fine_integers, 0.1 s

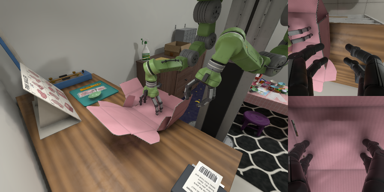R 499 -260 796, 1 0 -100, 1 100 0, 118, tips 19 -67 147, 18 67 147, -18 68 147, -18 -67 147. L 485 -12 957, 19 -22 -96, 3 98 -21, 46, tips 18 28 147, 18 -34 146, -18 -27 147, -18 27 146. Base. Camera 989 162 1287, -60 -59 -54, -69 72 -1
49913,-25952,79594,171,31329,3,11800,1860,-6701,14681,1842,6699,14653,-1842,6771,14690,-1842,-6686,14680,48453,-1185,95740,153,29327,-3206,4589,1819,2786,14652,1842,-3402,14591,-1842,-2695,14654,-1842,2686,14636,0,0,0

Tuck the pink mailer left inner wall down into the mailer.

49559,-25892,77936,202,31451,21,10323,1771,-6580,14755,1842,5436,15034,-1842,6880,14675,-1842,-6163,14850,49293,2359,95814,221,29705,-2084,4508,1818,2909,14647,1842,-3102,14591,-1842,-2906,14635,-1842,2897,14612,-3,12,0
